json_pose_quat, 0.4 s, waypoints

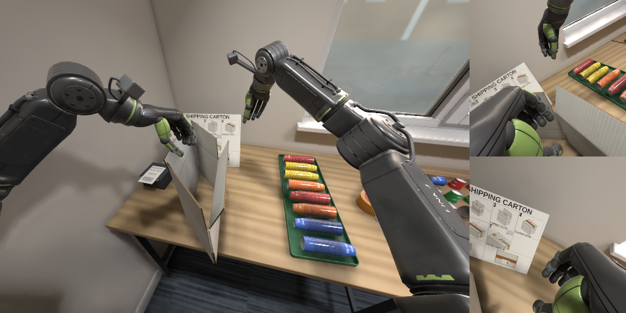R 658 -93 374, -5 29 -95, 96 -26 -13, 34, tips 15 23 124, 21 72 125, 4 71 126, -13 72 121, -28 73 110. L 468 97 382, -6 -33 -94, -87 47 -11, 33, tips 15 -23 124, 21 -71 125, 4 -71 126, -13 -72 121, -27 -74 109. Base. Head -5 38. Camera 110 -6 619, 79 -6 -61, -8 -100 0
{"right": {"position": [0.658, -0.093, 0.374], "rotation": [0.133, -0.792, -0.592, -0.070], "gripper": 0.034, "thumb": [0.015, 0.023, 0.124], "index": [0.021, 0.072, 0.125], "middle": [0.004, 0.071, 0.126], "ring": [-0.013, 0.072, 0.121], "little": [-0.028, 0.073, 0.110]}, "left": {"position": [0.468, 0.097, 0.382], "rotation": [0.113, 0.497, -0.851, 0.130], "gripper": 0.033, "thumb": [0.015, -0.023, 0.124], "index": [0.021, -0.071, 0.125], "middle": [0.004, -0.071, 0.126], "ring": [-0.013, -0.072, 0.121], "little": [-0.027, -0.074, 0.109]}, "base": [0.000, 0.000, 0.000], "head": [-0.082, 0.659]}

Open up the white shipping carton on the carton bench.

{"right": {"position": [0.640, -0.109, 0.385], "rotation": [0.121, -0.788, -0.601, -0.061]}, "left": {"position": [0.491, 0.133, 0.401], "rotation": [0.047, 0.289, -0.952, 0.092], "gripper": 0.034, "middle": [0.004, -0.070, 0.126], "ring": [-0.013, -0.071, 0.121]}, "head": [-0.098, 0.659]}
